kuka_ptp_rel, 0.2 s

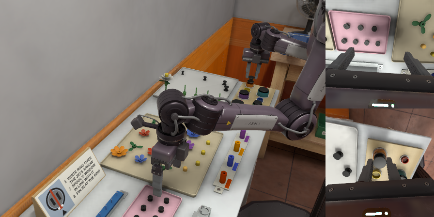R joints -20 5 8 120 36 -103 33, 327 -329 70, 0 0 -100, -96 -27 0, 29. L joints 7 1 45 101 -14 -107 -31, 380 481 92, 0 0 -100, 0 -100 0, 110. Torso joints 793. Base. Camera 149 1059 662, 35 -79 -51, -90 -43 5

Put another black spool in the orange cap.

R: PTP_REL {A1 0.20, A2 -0.96, A3 0.28, A4 -1.31, A5 0.00, A6 1.43, A7 -0.76}
R: GRIP(25.0)
